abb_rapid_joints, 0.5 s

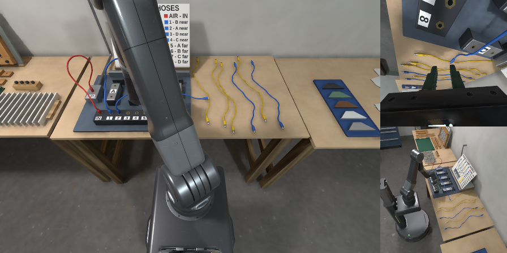R joints -32 35 119 -59 46 -37, 454 45 947, 30 -54 -79, 88 48 0, 26. Torso joints 483. Base. Head 0 55. Camera -98 1 1514, 57 0 -82, 0 -100 0
MoveAbsJ [-32.0,34.9,119.5,-58.8,46.1,-37.0], vmax, fine, tool0;
g_MoveTo 26.1;
Set_torso [483.1];
Set_base [0.0,0.0,0.0];
Set_head [-0.1,55.0];

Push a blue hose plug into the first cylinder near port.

MoveAbsJ [-18.1,43.2,107.8,-58.1,49.0,-39.9], vmax, fine, tool0;
Set_base [0.0,0.1,0.0];
